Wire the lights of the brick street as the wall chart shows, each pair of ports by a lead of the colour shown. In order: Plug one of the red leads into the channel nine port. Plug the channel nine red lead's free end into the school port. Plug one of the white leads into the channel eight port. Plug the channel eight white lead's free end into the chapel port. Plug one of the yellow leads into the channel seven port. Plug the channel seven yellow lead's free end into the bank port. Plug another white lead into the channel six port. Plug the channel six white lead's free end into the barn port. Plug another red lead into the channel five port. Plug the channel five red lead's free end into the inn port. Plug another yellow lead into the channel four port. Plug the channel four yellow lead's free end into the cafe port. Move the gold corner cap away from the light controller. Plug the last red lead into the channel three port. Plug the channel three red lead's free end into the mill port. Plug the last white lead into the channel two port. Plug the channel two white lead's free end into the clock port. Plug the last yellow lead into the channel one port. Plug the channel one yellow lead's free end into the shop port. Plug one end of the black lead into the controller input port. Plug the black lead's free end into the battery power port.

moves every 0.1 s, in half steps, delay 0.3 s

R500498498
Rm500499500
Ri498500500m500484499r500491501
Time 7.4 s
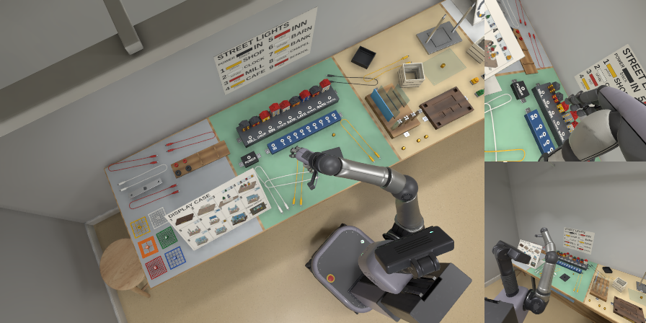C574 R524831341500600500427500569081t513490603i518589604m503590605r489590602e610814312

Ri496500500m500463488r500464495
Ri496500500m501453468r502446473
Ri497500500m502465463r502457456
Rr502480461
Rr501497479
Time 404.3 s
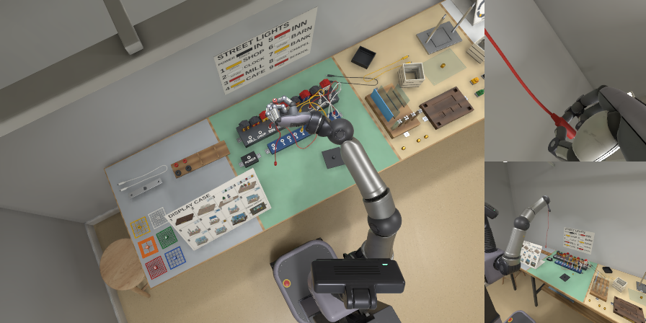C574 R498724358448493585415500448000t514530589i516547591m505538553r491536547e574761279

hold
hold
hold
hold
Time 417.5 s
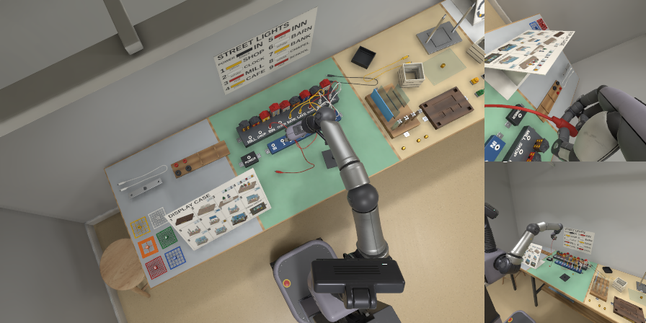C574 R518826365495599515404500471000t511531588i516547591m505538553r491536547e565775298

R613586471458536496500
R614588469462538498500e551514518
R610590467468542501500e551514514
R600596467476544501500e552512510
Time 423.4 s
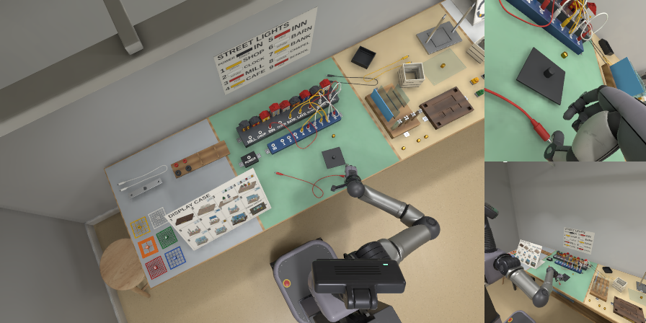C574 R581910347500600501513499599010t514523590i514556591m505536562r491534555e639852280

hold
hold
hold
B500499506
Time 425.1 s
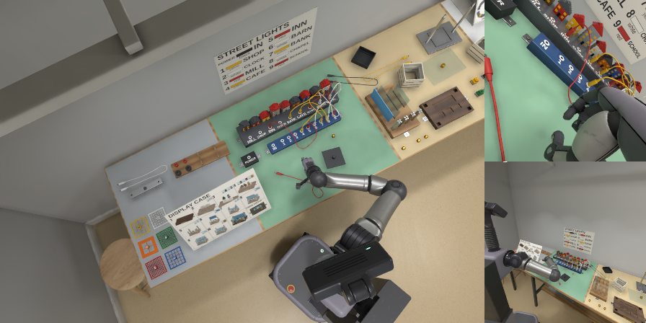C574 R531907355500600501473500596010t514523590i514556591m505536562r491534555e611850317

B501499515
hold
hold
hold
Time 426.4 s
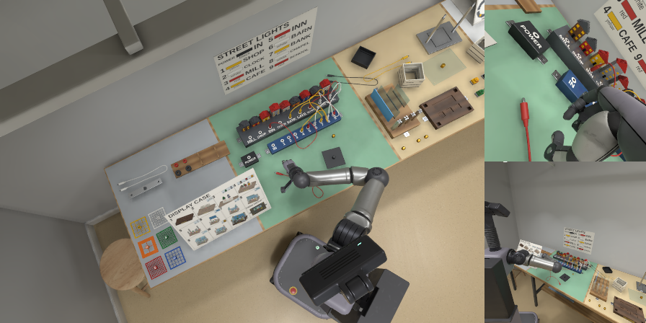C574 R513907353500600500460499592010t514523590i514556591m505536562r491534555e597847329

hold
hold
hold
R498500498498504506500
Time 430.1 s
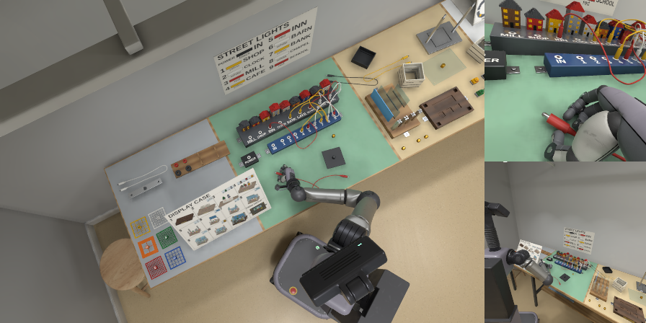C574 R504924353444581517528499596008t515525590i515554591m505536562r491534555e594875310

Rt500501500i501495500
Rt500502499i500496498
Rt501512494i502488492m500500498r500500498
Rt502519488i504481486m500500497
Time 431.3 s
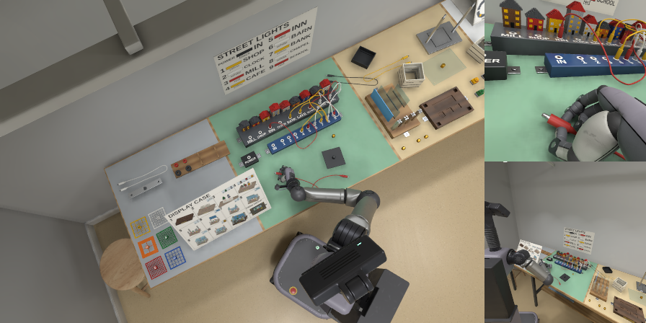C574 R503923353444581517528500596000t514530589i516547590m505537557r491534551e595875310

R498474498m500501498r500501498
Rr500501498
hold
hold
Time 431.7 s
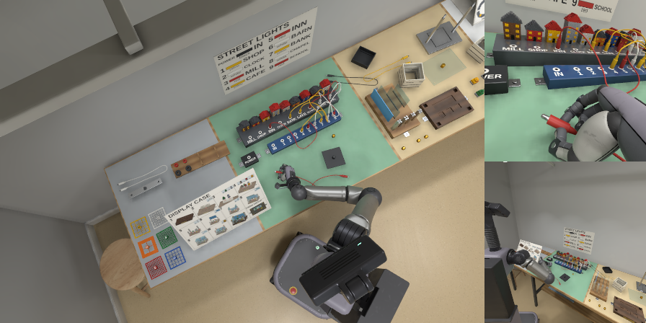C574 R503916353444581517528500596000t514529590i515547592m506537554r491535549e596872313

hold
R502498504500496498500
R504498508498488494500
R507496518499472486500
R509494524497458480500e518432545
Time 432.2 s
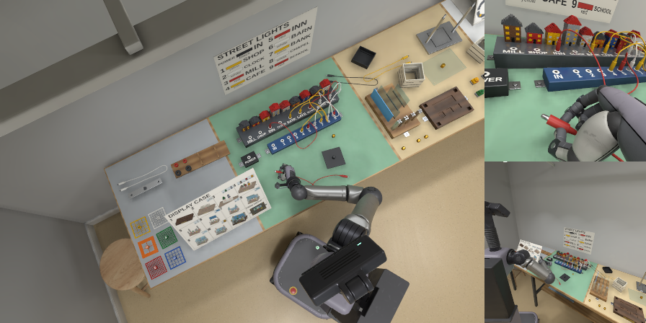C574 R504914353444581516528500596001t514529590i516547592m505538553r491536547e596871313

R512494533499446474500
R514492539501438470500
R514490541505434468500
R514488541509434468500t502511494i502489493r500501500
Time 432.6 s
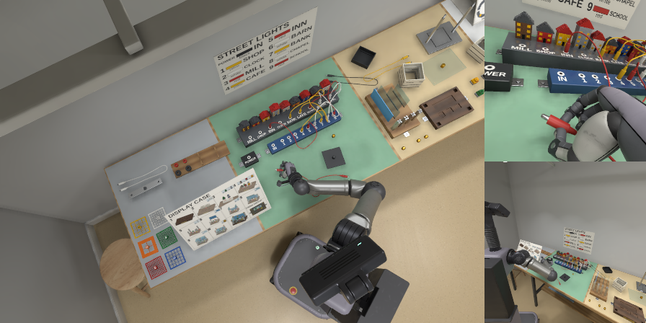C574 R505914356449585507512499599001t514529590i516547592m505538553r491536547e598865318

R514490541513434469500t502514493i503487492
R516490541517434469500t502510495i502490494e485424531
R516488543521434471500e489444520
R516490541525434471500e491464512
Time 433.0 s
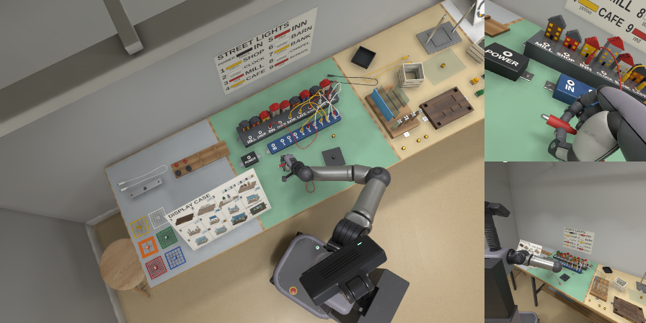C574 R508913362465593494475497597001t514529590i516547592m505538553r491536547e599847328

R514490541529436473500t502511495i502489494e492470510
R514492541533436476500e492478508
R516490541537436478500t502513493i502487492
R516492539539438480500t502511494i501489493
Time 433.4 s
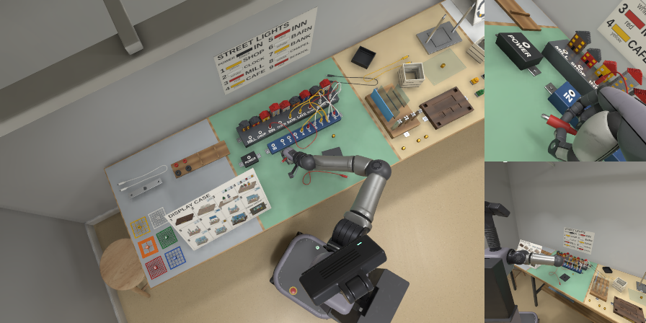C574 R511912369483599496440493580001t514529590i515547591m505538553r491537547e596836332

R518490543545444482500t503513493i501487492
R520490545549452484500t503511495i501489494
R524490549553466484500i501490494
R526490553555480485500i502489493
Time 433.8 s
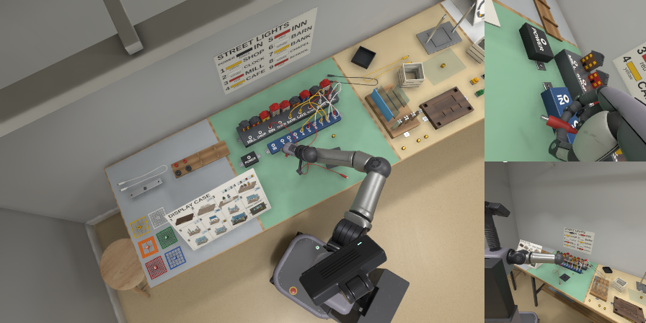C574 R514911377494599513415489551001t513529590i516546592m505538553r491537547e595831334

R527490559559492487500t502510495i501490494
R527488563563502489500
R525486563562508491500e510550490
R523486561561510489500e517572481
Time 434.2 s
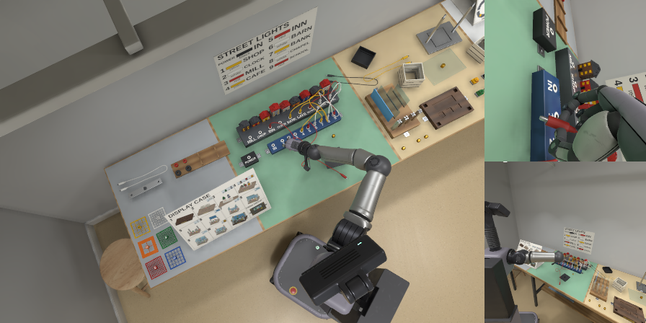C574 R518909387498591541406484531001t513529590i517546592m505538553r491537547e594828334

R523488555555510489500t502512494i502488493e519580475
R524490547547510488500t502515493i503486491e517580471
R518492535534508492500t503517491i503485489e509566476
R511494523524506493500t504518489i503483487
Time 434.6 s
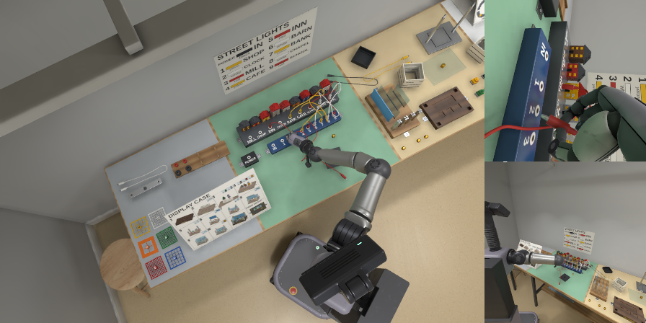C574 R523907398505572569406480528001t514529590i516546592m505538553r491537547e596834333

R505496512t504515492i503486490
Rt503511495i502490494m500501499r500500499
Rt502510495
hold
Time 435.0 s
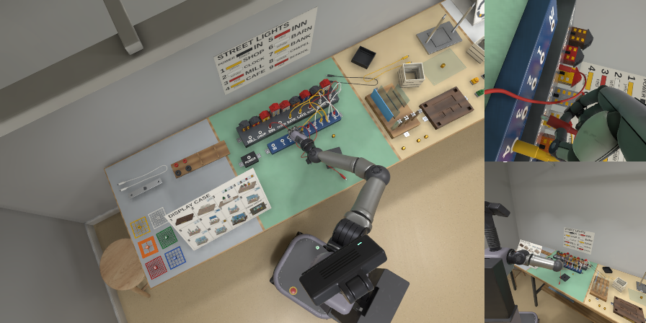C574 R526906404511558581406479528000t513529590i516546592m505538553r491537547e598845329

Rt502510495m500500501
hold
hold
hold
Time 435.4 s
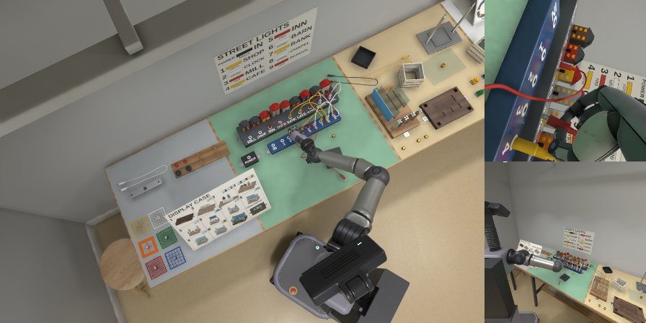C574 R526906405512556582406479528002t514529590i515546592m505539552r491536546e598847329

R498504498504500498500
R498512498510502498500
R498520498510502496500
R496524496510502496500
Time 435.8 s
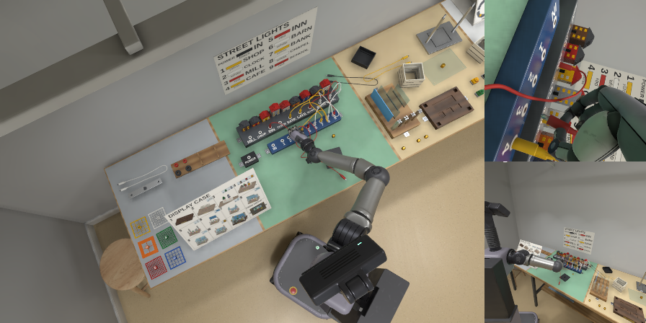C574 R526906405512556582406479528002t514529590i515546592m505538553r491536546e598847329

R496522496
R496518496
R498514498
hold
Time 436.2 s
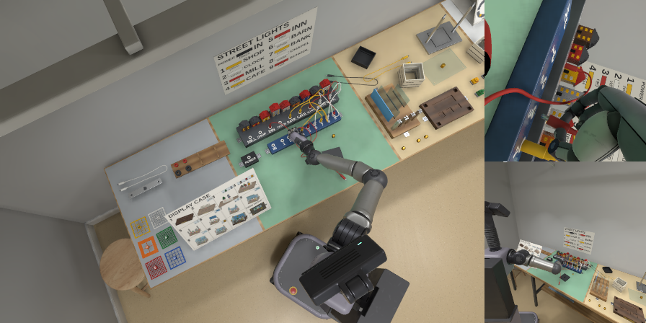C574 R526909405513551585406479527002t514529590i516546592m505538553r491536546e597852327

R500506498
Rt502512495i502489494r500500501
Rt503514493i503487492
Rt503516492i503485490
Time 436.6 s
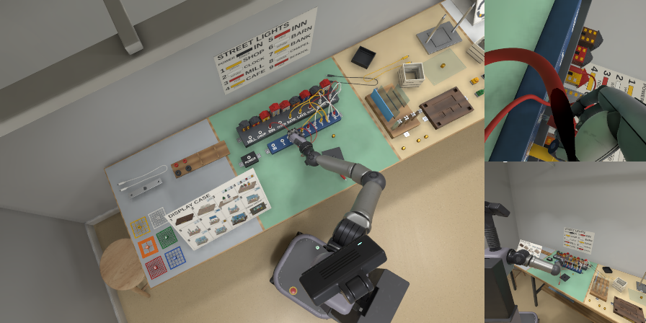C574 R525911405513550585406479527001t513529590i516547592m505538553r491536546e596855326

Rt504518490i503483488
Rt504520488i504482486
Rt505521487i505480485
R500504498
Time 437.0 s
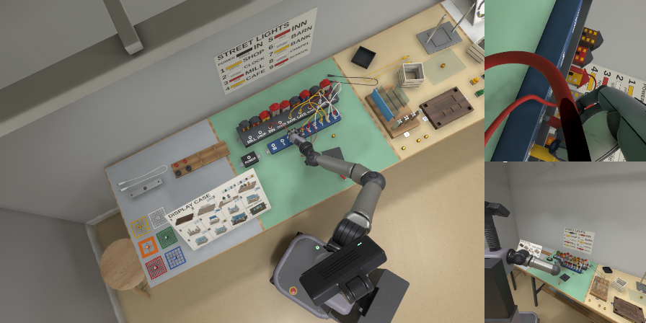C574 R525911405513551585406479527001t513529590i516547592m505538553r491537547e596855326

R498506498500502500500
R496506496
R496508496
R494512494
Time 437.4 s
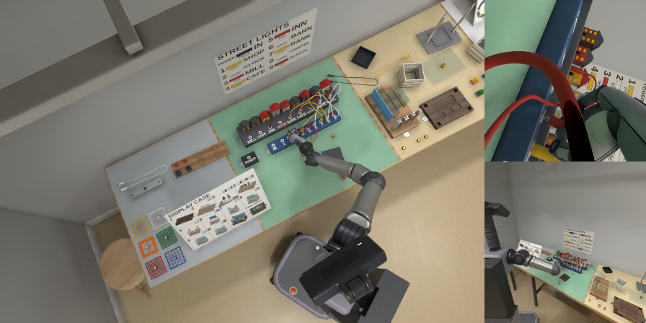C574 R526911405513550585406479527000t513530590i515547592m505538553r491537547e596855326

R496514494
R496518494500500502500
R498518496
R500520496500498504500
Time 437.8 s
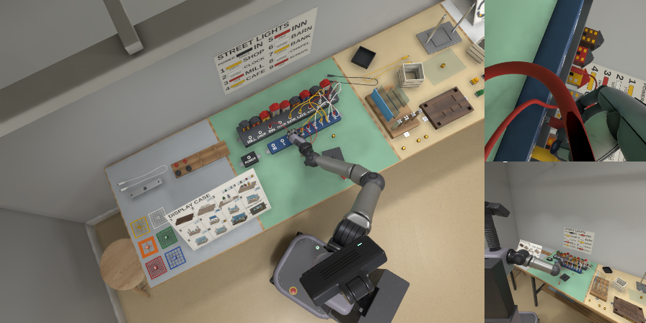C574 R525912404514550585406478528000t511530590i516547592m505538553r491537547e595856325

R502522498
R502524498
R502522498498500502500
R502518498500500502500
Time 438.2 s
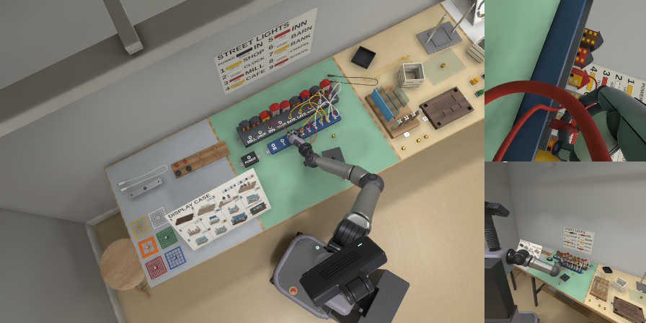C574 R525912404513550586407477528000t510530590i516547592m505538553r491537547e595858324

hold
hold
hold
hold
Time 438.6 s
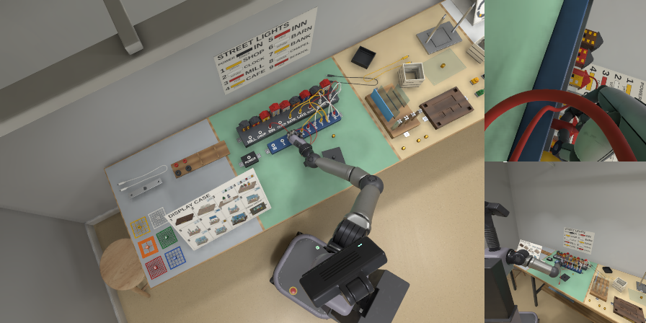C574 R525914404512550586407475527000t510530589i516547591m505538553r491537547e595860323

R500508498
R498500498500500500500
R498496498
R498494498
R498492498
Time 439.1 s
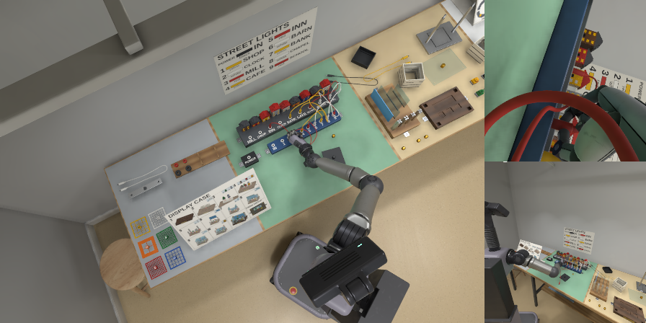C574 R525914404512550586407474527000t510530589i516547591m505538553r491537547e595860323

hold
Rt506518489i504483488m500500499
Rt505514493i503486492r500500499
R498494498t505513494i503487493
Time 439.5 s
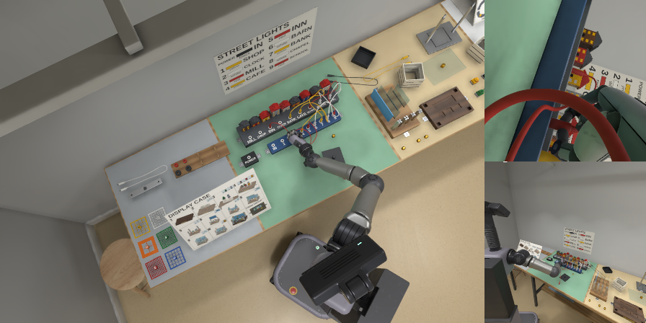C574 R525913404512550586407474527000t511530590i516546591m505538553r491537547e596859324

Rt505515492i503485491
Rt505518489i504483488
R500496500t505520487i504482486m500500501r500500501
Rt505518489i503484488m500499501
R500498498t504509495i501494495m500499504r500499504e500508494
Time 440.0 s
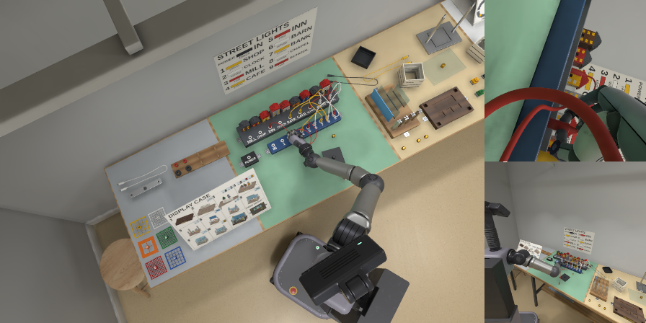C574 R525913404512549586407474527001t512529591i516546592m506538552r491537546e596859324

R500500498t503498499i499505499m500498508r500498506
Rt503494500i499510499m500500507r500499506
R498496496t503494500i499510500m500500505r500499505
R496492494t502495501m500500503r500499504
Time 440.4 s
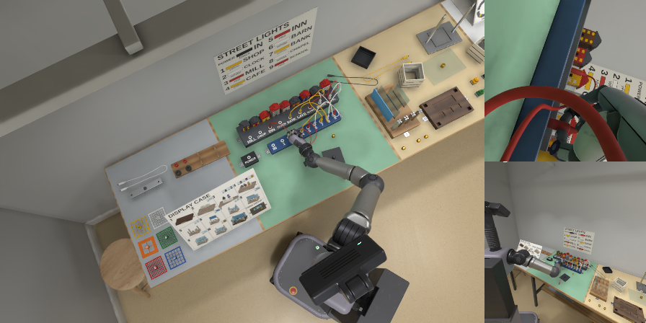C574 R525913404512549586407474527001t512529590i515547592m506537555r491536549e596859324

R495482488496498500500t500498500i499502500
R493470480492498502500
R492456466488496503500t499501500i500499500
R488440451482496507500
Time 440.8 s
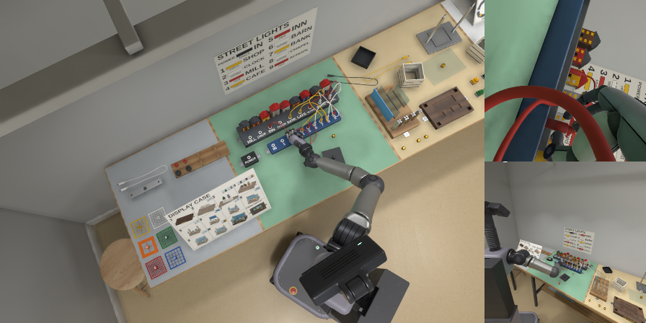C574 R524912404511549586407474527012t515522591i515557591m506537561r491534555e596860323

R485432441478494507500e521390529
R479432439476494507500e523416513
R477436441476492507500
R480440453480494505500
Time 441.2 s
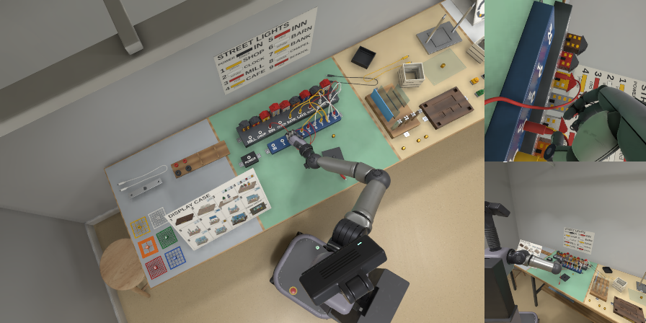C574 R523905398508556582407474527011t514523590i514556591m506536562r491534556e599850326

R488448465484494503500
R493462478
R497480488496498502500
hold
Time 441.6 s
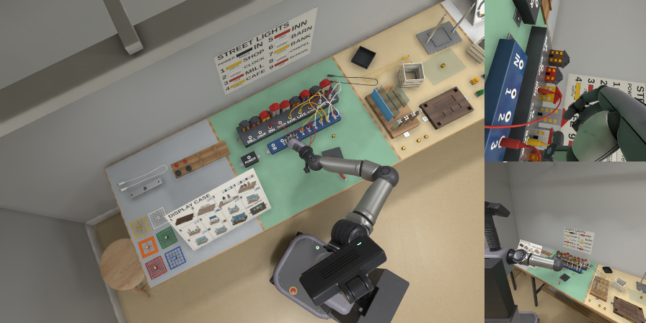C574 R520895389503567574407474527011t514523590i514556591m506536562r491534556e604839327

hold
hold
R504502496496494500500
R510504492492486500500
R525510485486474497500
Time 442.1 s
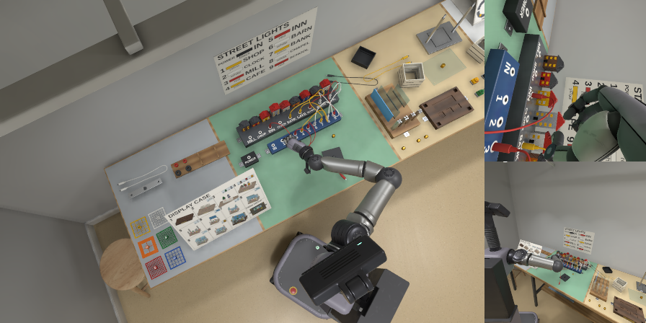C574 R520892387502569572407474527011t514523590i514556591m506536562r491534556e606839325

R535512480482462497500
R535512480482462497500
R531508483486466497500
R525506485486470495500
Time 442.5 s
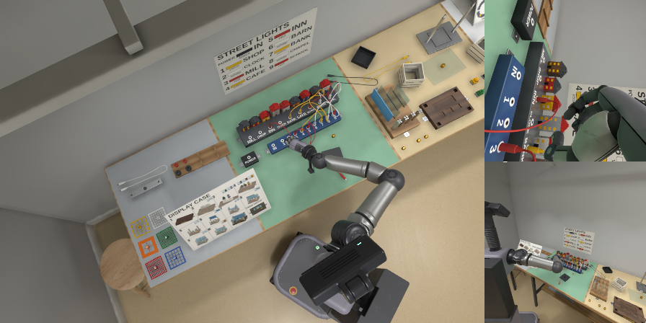C574 R522893385496573569405476519011t514523590i514556591m506536562r491534556e608838323

R523506487488472495500
R519508487486474495500
R521508485486474495500
R521510483484472493500
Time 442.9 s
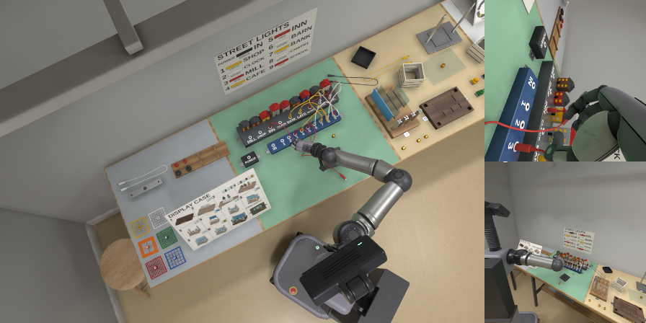C574 R527895383486578561402479504011t514523590i514556591m506536562r491534556e612831321

R523512481484470491500
R523514481482470491500e477470515
R531516477479462487500e479480513
R541520472473452483500
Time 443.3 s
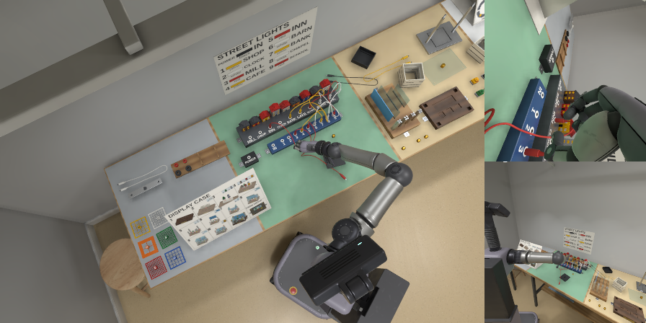C574 R530896380478583551402482488011t514523590i514556591m506536562r491534556e608819324

R552524468469444475500
R556524465465440470500
R558526465464442466500
R560526463464446464500
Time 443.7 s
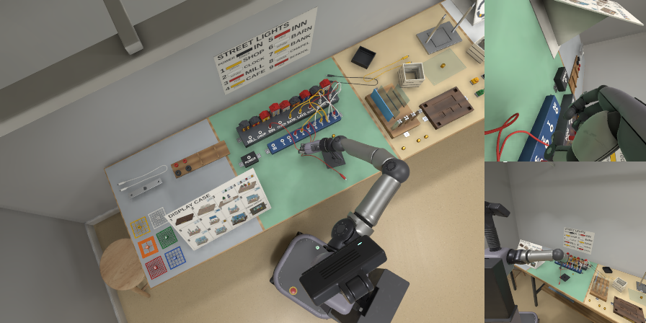C574 R536900376475590535406486468011t514523590i514556591m506536562r491534556e604815327

R566528461460454460500
R570530457458466456500
R574532455454478452500
R576534453452488448500
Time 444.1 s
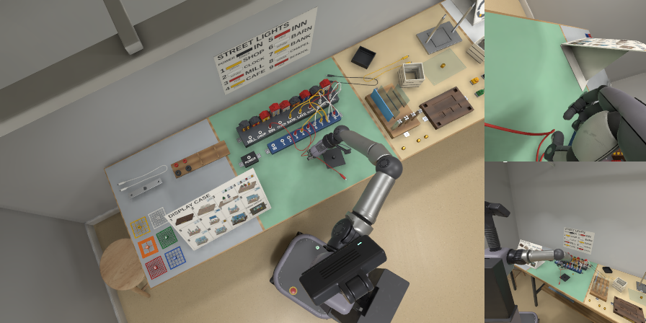C574 R544904371483598512418492444011t514523590i514556591m506536562r491534556e600818330

R576534451452494448500
R576534451452496450500
R568530455458498456500
R558526461464498464500
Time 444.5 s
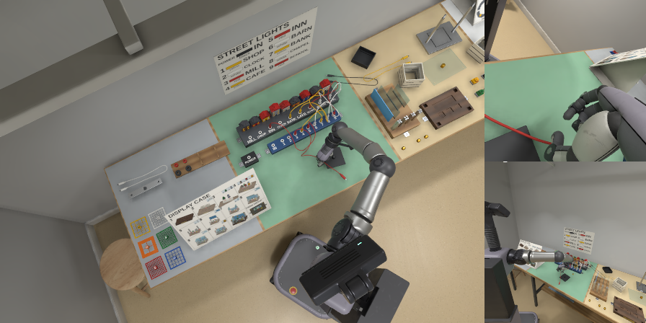C574 R559910362512598483426497432011t514523590i514556591m506536562r491534556e597825333

R543518470473500475500
R529512479483500483500
R515506489490500490500
R506502494
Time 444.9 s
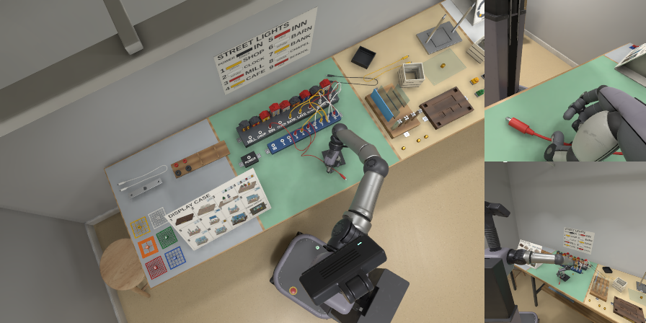C574 R571914354535585462427499432011t514523590i514556591m506536562r491534556e593834334

hold
hold
R504504492
R511512486500498500500
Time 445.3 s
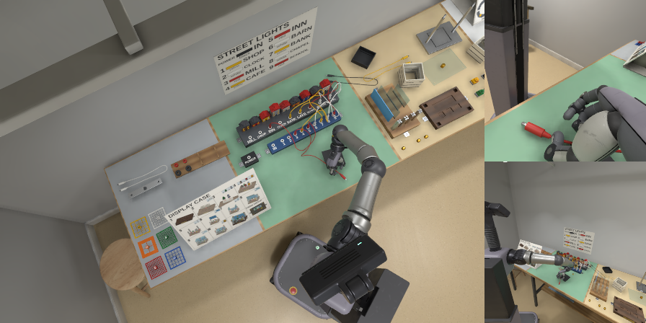C574 R574916353540581457427500432011t514523590i514556591m506536562r491534556e592837334

R519522479500496500500
R525530473
R523534475502496500500
R517534479
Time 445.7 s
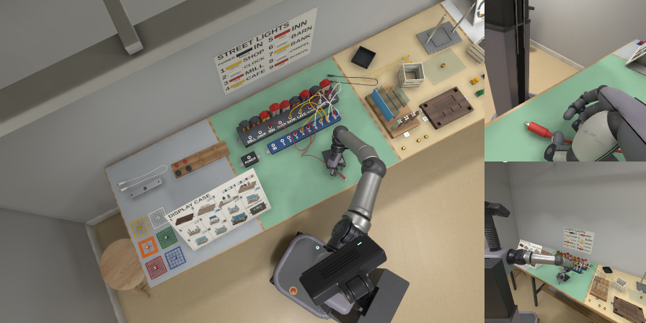C574 R575917351540581457427500432011t514523590i514556591m506536562r491534556e592837334

R509526486
R504518490
R502510496
hold
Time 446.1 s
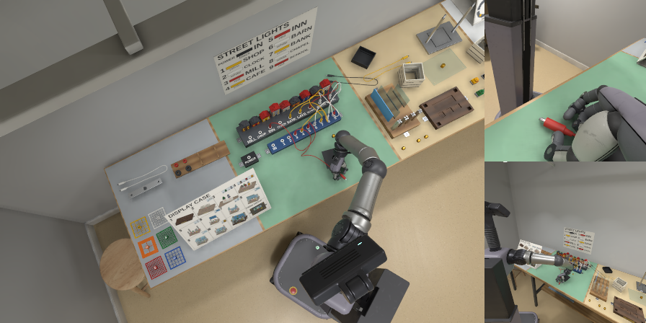C574 R579923348541581458428500430011t514523590i514556591m506536562r491534556e593838334

hold
Rt500503500i500496500
Rt500504500
Ri500495500
